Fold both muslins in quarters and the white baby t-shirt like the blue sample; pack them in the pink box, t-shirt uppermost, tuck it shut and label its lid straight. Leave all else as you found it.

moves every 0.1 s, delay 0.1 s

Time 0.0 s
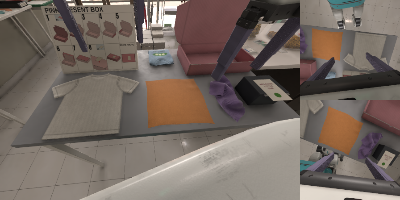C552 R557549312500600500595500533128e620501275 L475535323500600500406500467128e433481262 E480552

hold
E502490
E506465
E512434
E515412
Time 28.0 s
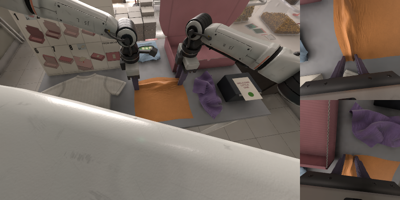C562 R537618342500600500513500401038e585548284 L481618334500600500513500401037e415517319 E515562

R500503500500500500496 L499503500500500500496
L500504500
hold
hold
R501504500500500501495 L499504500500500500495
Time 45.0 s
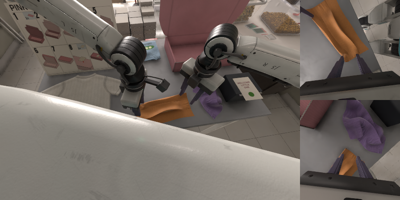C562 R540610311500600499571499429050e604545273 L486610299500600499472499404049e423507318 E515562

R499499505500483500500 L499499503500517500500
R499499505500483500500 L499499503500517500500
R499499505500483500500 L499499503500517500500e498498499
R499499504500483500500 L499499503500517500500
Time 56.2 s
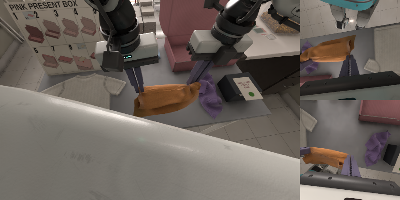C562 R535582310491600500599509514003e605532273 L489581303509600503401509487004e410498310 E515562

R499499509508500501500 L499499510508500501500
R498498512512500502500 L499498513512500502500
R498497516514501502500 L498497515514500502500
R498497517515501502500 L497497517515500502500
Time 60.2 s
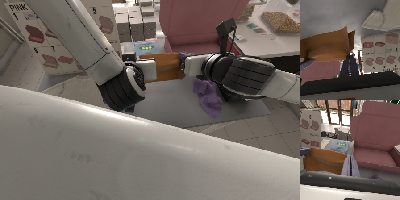C562 R530577341480552583598505520003e614548261 L485577335498552585400505495004e444488309 E515562

R497501484493500499500 L499500494497500500500
R497500482492500498500 L500500498
R498500489495500499500
R499500497498500500500
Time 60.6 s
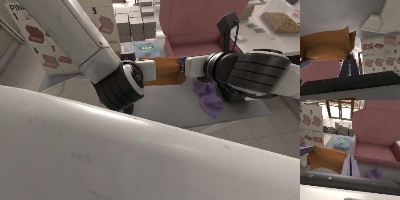C562 R529577334481560578598505520003e614545263 L485577333498555584400505495004e443487309 E515562

hold
R500500500
hold
hold
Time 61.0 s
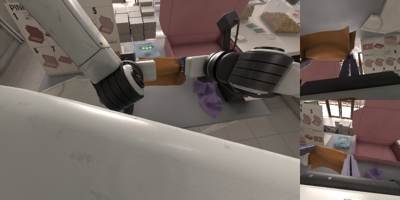C562 R529577334481560578598505520003e614545263 L485577333498555584400505495004e443487309 E515562

hold
hold
hold
hold
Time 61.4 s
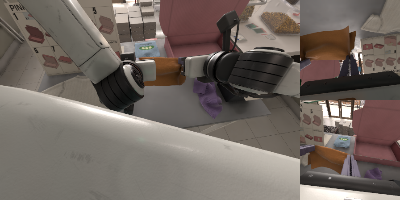C562 R529577334481560578598505520003e614545263 L485577333498555584400505495004e443487309 E515562

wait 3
R500500500499500500500 L500500500499500500500
R500500500498500500500 L500500499498500500500
R501500500497500499500 L500500498497499499500
R501501499496500499500 L501501497495500499500
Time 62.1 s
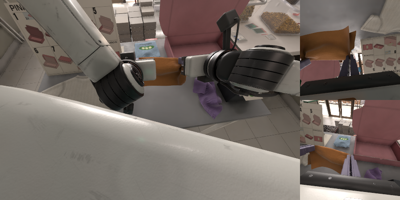C562 R529577334481562576598505520003e614544263 L485577333498556583400505494004e441487309 E515562

R501501499494500499500 L501501495492500499500
R501501498492500499500 L500501494490500499500
R501501496490500499500 L501502492489500499500e477495496
R502502495488500499500 L501503490487500498500e476498495
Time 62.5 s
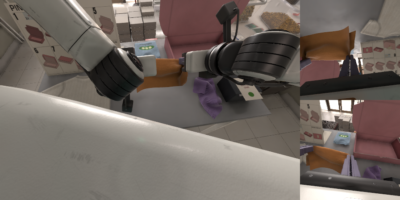C562 R530578334482570569598506519003e612541265 L485577331499566575400506493004e433486308 E515562

R502503493487500498500 L501503488485500498500
R501504491486500498500 L500504487484500498500
R501505490486500498500 L501504485483500497500
R501504488485500497500 L501504483483500497500
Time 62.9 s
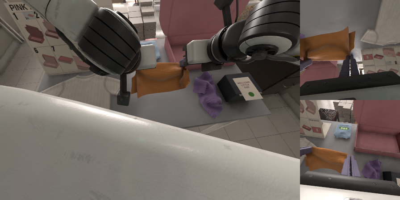C562 R530579330484583554598507518003e610537268 L485579325501582558401507492004e421487307 E515562

R499504483484500497500 L499505480483500498500
R497505478484501498500 L496505476483500498500
R494506474484500498500 L494505473483500497500e479509497
R492506472483500498500 L492507472483500497500
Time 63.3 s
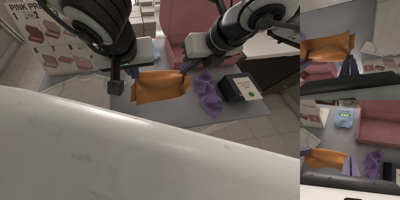C562 R529581322487594533598508515003e605534273 L484581315504594535401508490004e411492306 E515562

R492507473483500497500 L491508474484500498500
R492508476483500497500 L491508478484500498500
R492509483485500498500 L492509484485500498500
R493512490488500499500 L493512491487500498500
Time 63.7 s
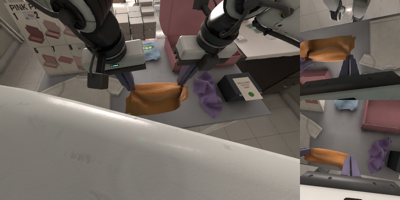C562 R526584311491599508599508513003e599534278 L480584305508599511401509488004e402499306 E515562

R494518496493500499500 L494518497492500499500
R495524500 L494524500
R495529502 L494529502e501510505
R496531503 L496531503
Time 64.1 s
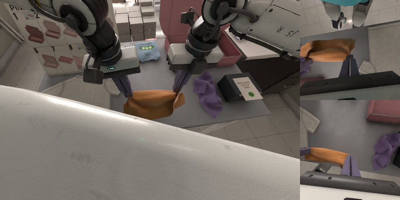C562 R523593309492600499599508513003e596539280 L478593303509600501401509487004e400505308 E515562

R498531504 L497531504
R498529506 L498529505
R498525507 L498525508
R499522508 L498522509
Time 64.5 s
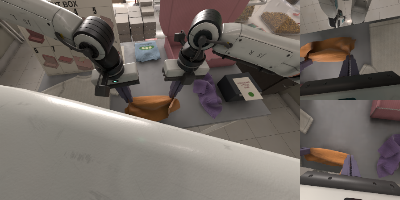C562 R522606311492600499599508513003e595545280 L476606305509600501401509487004e401512312 E515562

R499518509 L499518509
R499515509 L499515509
R499512507 L499512507
R500510506 L499509506
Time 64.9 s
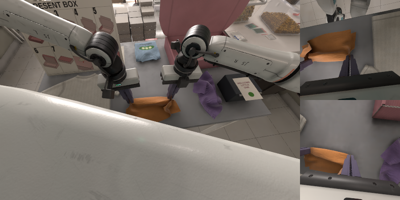C562 R521614315492600499599508513003e593549280 L476614309509600501401509487004e402516313 E515562

R500506504 L499506504e500508501
R499504502 L500504502e498509501
L500502501e498506500
Le500502500
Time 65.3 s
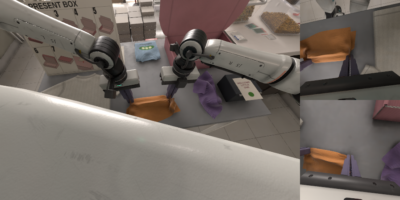C562 R521617317492600499599508513003e592550280 L476617311509600501401509487004e401519314 E515562

hold
hold
hold
hold
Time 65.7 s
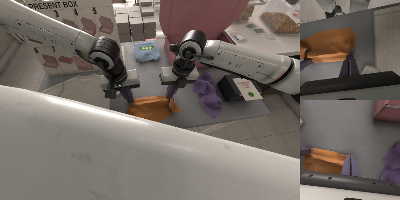C562 R521617317492600499599508513003e592550280 L476617311509600501401509487004e401519314 E515562

hold
R501500501500500500540 L499500500500500501540
R503500501500500500540 L497500500500500501540
R505500501500500500540 L495500499500500501540
R508500501500500499540 L492500498500500501540
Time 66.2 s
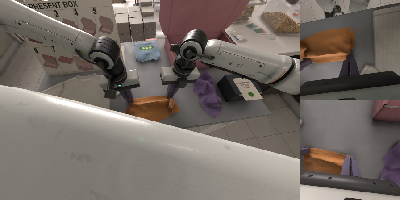C562 R522617317492600499599508513027e593549280 L474617311508600501401508487012e401519313 E515562

R509500501500500499529 L491499498500500501540
R510500501500500498500 L490499498500500501522
R509499501 L491499499500500502500
R506499501500500499500 L493499500500500502500
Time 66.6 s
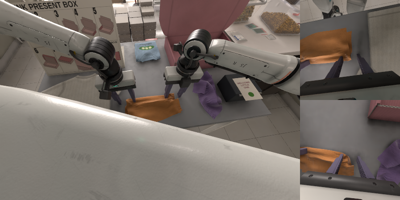C562 R526617317494600499599506513056e595549279 L470616310506600501401506487056e398519312 E515562

R504498501500500499500 L496498500500500502500
R502496501500500498500 L498497499
R501494500500500498500 L500495499500500501500
R501493500 L499493500500500502500
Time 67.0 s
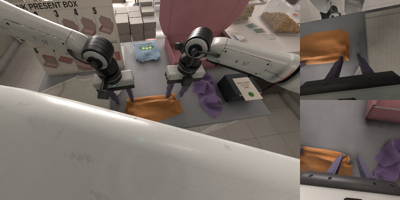C562 R528615318496600499599504513056e595547279 L469615310504600501401504487056e398518311 E515562

R501491500501500499500 L499490500
R501489500501500498500 L500489500499500501500
R500488500500500498500 L500488500499500502500
R500487500 L500487500
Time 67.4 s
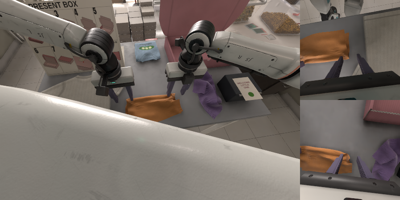C562 R528610318498600500599502513056e594545280 L469610310501600500401501487056e398515311 E515562

R501489500500500499500 L500488500500500501500
R500490500 L499491500500500501500
R499493501 L500494500
R500496501 L500496500
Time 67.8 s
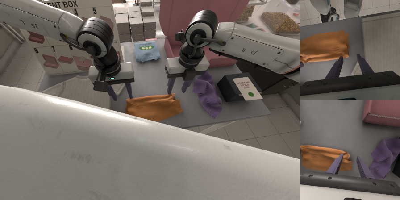C562 R528606318499600500599501513056e594542281 L469606310500600500401500487056e398513310 E515562

hold
hold
hold
R500500499500501499488
R500500499500502499500
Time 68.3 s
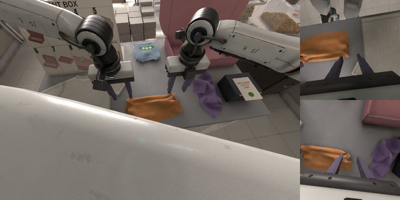C562 R528606318500600500599500512056e593542281 L469606310500600500401500487056e398513310 E515562

R500500500500503500500 L500500500500499500500
R500500500500505500500
R500500499500507500500 L500499500500498500500
R500500498500508500500 L500499500500498500500
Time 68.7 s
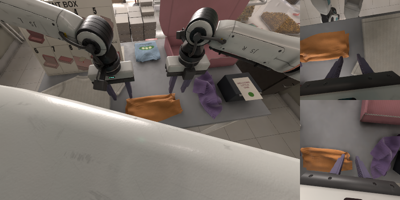C562 R528606317500600500600500505044e593542281 L469606310500600500401500485056e398513310 E515562

R500500499500511500500 L500499500500498500500
R500501499500513500500 L499499500500497500500
R500501498500514500500 L498498500500497500500
R500500498500515500500 L497498500500497500500
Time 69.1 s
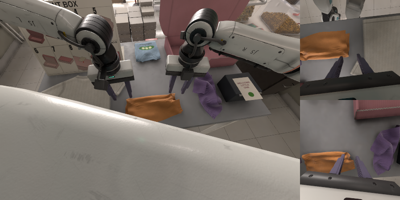C562 R528606317500600500599500486044e594543281 L468605310500600500402500481056e397513310 E515562

R500500499500517500500 L497498500500496500500
R500501499500517500500 L497498500500496500500
R500501498500517500500 L496498500500496500500
R499500498500517500500 L495497500500496500500
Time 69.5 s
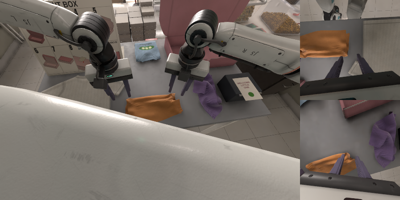C562 R528606316500600500592500461044e594543280 L467604310500600500403500475056e396513308 E515562

R499500498500517500500 L495497500500496500500
R499501498500517500500 L494497500500496500500e495497495
R500501499500518500500 L493496500500497500500
R500501499500518500500 L493496500500497500500
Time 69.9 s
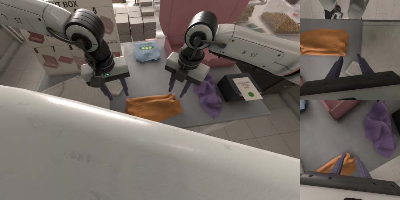C562 R528606315500600500578500437044e594544280 L464602310500600501405500470056e393512306 E515562

R500502498500517500500 L493497500499496500500
R500502498500517500500 L493496499499496500500
R500501499500517500500 L492496500500496500500
R499501499500517500500 L491496500500496500500
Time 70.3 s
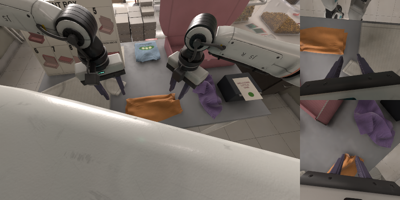C562 R528607315500600500559500419044e594545280 L461601310500600500407500464056e389513303 E515562

R499502498500517500500 L490496500500496500500
R500502498500517500500 L490495500500496501500
R500502499500517500500 L489495500500496501500
R500502499500517500500 L488496500500496500500
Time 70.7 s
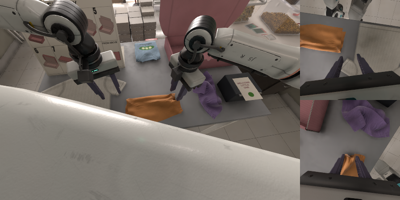C562 R527608314500600500535500406044e594546280 L456599310500600500409500458056e384514299 E515562

R500502499500517499500 L488496500500496500500
R500503499500516499500 L487495500500496500500
R500506499500510500500 L484495499500491500500
R500508499500504500500 L479495499500486500500
